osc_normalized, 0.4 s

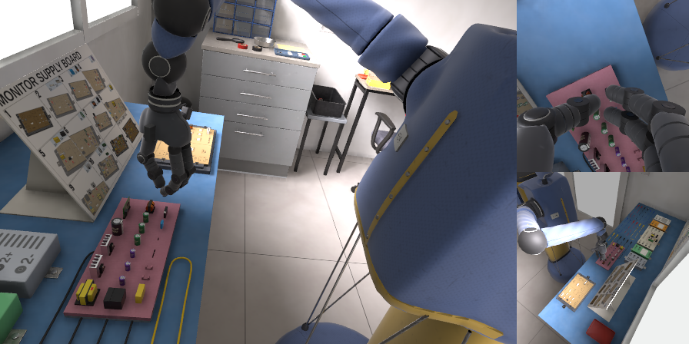R 624 6 95, -2 0 -100, -94 35 1, 4, tips 0 -15 176, 15 13 178, -15 12 178. Camera 427 577 531, 0 -84 -53, -98 -11 17

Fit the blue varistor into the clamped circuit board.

[-0.028, 0.214, -0.027, -0.004, 0.019, -0.145, 0.94, 0.000, 0.000, 0.000, 0.000, 0.000, 0.000, 0.000, 0.000, 0.000]
